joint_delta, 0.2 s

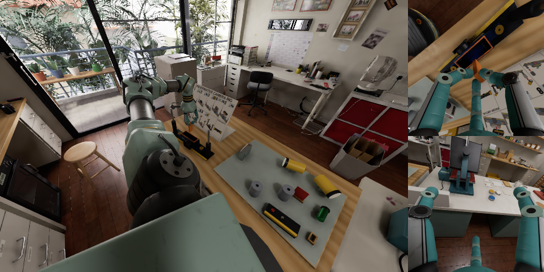R joints 138 53 105 124 47 130 58, 271 -543 280, 95 10 -29, 2 -97 -25, 142, tips 0 -82 147, 71 41 147, -71 41 147. L joints 57 98 -73 69 -107 92 46, 252 742 174, 1 0 -100, -22 98 -1, 12, tips 0 16 146, 12 -7 146, -12 -6 145. Torso joints 483. Base. Head 66 41. Camera 57 78 667, 30 69 -66, 92 -40 0

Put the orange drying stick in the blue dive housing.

L493493456424559453528488t500490495i495510495m499504499 B500500500
